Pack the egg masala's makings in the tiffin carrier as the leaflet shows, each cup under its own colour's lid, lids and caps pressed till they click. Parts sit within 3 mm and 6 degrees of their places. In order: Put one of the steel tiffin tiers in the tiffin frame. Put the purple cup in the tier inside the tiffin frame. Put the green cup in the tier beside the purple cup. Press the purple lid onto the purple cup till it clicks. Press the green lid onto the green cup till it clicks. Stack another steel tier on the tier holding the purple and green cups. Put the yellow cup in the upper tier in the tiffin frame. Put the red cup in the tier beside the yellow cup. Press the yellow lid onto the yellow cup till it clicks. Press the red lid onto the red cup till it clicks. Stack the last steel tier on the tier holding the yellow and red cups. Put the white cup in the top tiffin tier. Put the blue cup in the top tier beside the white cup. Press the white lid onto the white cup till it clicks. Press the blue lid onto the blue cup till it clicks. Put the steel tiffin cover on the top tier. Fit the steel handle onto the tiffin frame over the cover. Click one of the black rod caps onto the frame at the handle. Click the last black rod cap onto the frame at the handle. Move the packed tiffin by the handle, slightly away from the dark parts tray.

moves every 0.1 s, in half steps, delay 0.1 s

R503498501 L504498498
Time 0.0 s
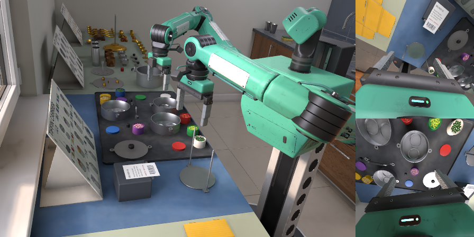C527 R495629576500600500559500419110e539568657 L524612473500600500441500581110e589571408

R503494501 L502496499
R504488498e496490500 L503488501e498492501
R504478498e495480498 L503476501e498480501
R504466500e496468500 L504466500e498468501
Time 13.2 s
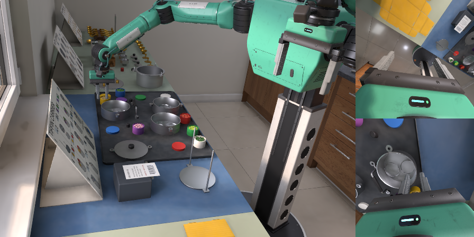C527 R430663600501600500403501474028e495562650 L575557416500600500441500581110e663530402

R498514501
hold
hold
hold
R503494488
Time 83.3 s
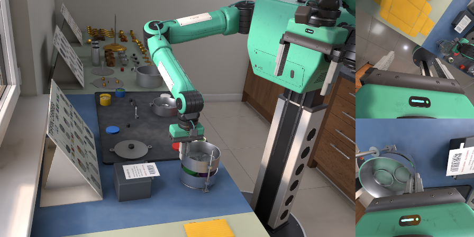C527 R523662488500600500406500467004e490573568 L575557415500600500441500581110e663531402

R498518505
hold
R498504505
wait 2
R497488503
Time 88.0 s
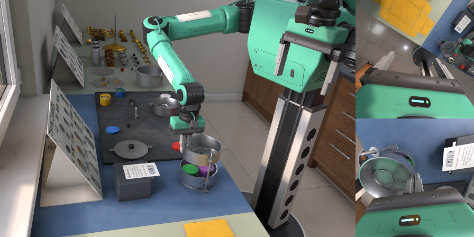C527 R523652488500600500405500468004e489569569 L575557415500600500441500581110e663530402

R499444503e494468502
R499446503e495474504
R499446503e495474504
R500446504e495470504
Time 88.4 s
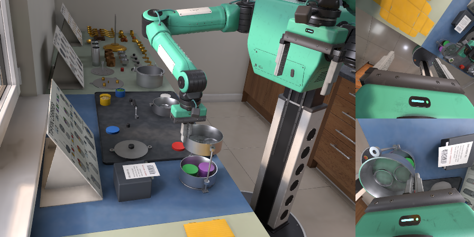C527 R523641488500600500405500469004e487563570 L575557415500600500441500581110e663530402

R502452504
R501462502
R501476502
hold
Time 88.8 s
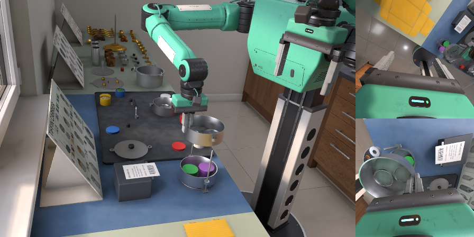C527 R522632488500600500405500469004e487558571 L575557415500600500441500581110e663530402

hold
hold
R502520504
R500540504
R500550504
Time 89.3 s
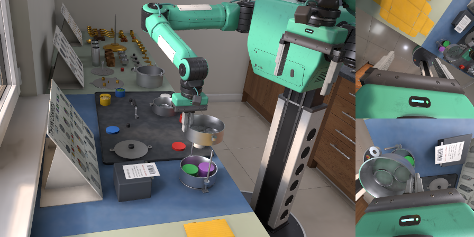C527 R523634488500600500405500469004e487558571 L575557415500600500441500581110e663530402

R499548503499502498500
R502544504
R502544504
R497562503
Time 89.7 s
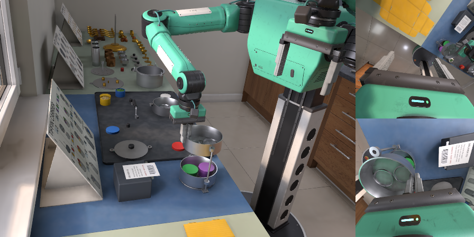C527 R523644488501600500405501469004e487564570 L575557415500600500441500581110e663530402

R497576503
R498576505
R497568503
R499546503
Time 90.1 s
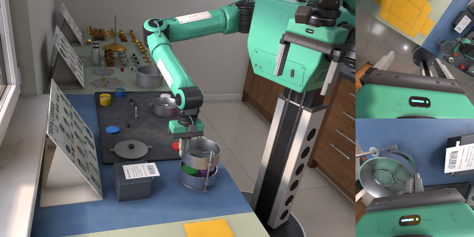C527 R523659488501600500405501469004e489573569 L575557415500600500441500581110e663530402

R500528504
hold
R500506504
hold
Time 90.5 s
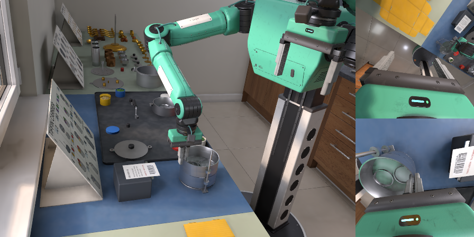C527 R523665488501600500405501469004e491576568 L575557415500600500441500581110e663530402

hold
R500490504
R500474504
R499456503
R499446503
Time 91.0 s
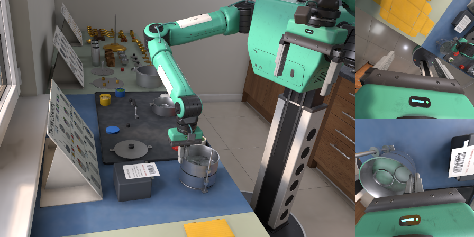C527 R523664488501600500405501469004e490575568 L575557415500600500441500581110e663530402

R499444503e492464501
R499444503500500500500e492462501
R499444503e494468500
R499444503e494472502
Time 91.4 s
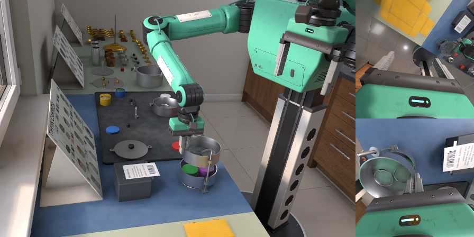C527 R523653488500600500405500469004e489568569 L575557415500600500441500581110e663530402

R499444503e495476504
R499444503
R500448504
R502448504
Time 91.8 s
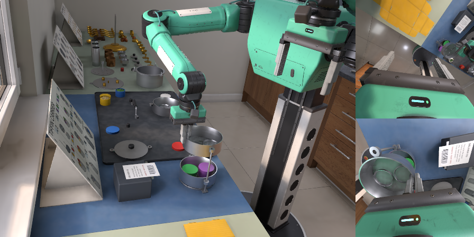C527 R523642488500600500405500470004e487563570 L575557415500600500441500581110e663530402

R501452502
R501460502
R501476502
hold
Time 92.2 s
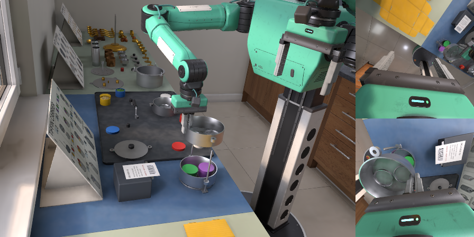C527 R522633488500600500405500470004e486558571 L575557415500600500441500581110e663530402

R502498504
hold
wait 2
R502518504
R503540503
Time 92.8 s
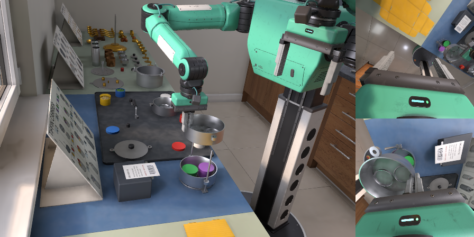C527 R522632488500600500405500470004e486558571 L575557415500600500441500581110e663530402

R503548503500502500500
R502544504
R500542504
R499544503
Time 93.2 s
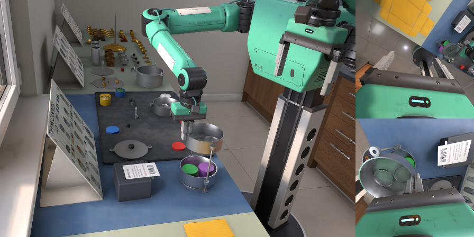C527 R523642488500600500404500470004e487563570 L575557415500600500441500581110e663530402

R500560504
R499574503
R500576504e511536489
R501564502e511532489
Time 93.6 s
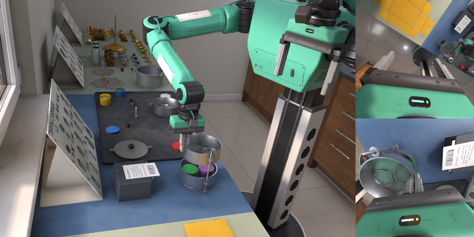C527 R523655488500600500405500470004e489570569 L575557415500600500441500581110e663530402

R501542502
R500524504
R500508504
hold
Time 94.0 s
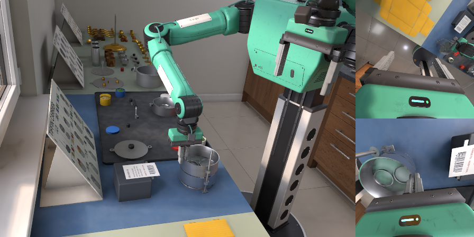C527 R523665488500600500405500470004e490576568 L575557415500600500441500581110e663530402

hold
hold
R501500502500500500540
R501500502500500500540
R501500502500500500540
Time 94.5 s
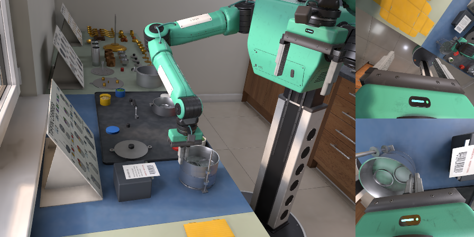C527 R523665488500600501405500470004e491576568 L575557415500600500441500581110e663530402

R499500503498500501540
R500500504498500501540
R500500504499500498540
R501500502499500498540
R501498502500500500524
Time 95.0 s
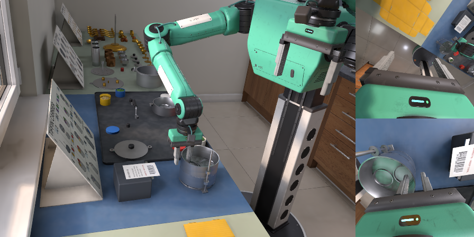C527 R523666489500600500405500470043e491576568 L575557415500600500441500581110e663530402

hold
hold
R501490502
R501474502
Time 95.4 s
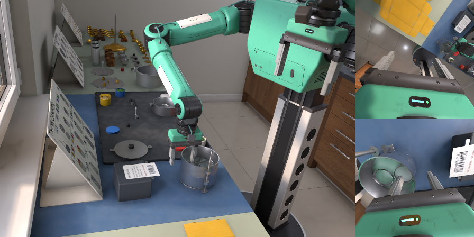C527 R523666489500600501405500470067e491576568 L575557415500600500441500581110e663530402

R501452502
R501426502
R497410508
R490398517
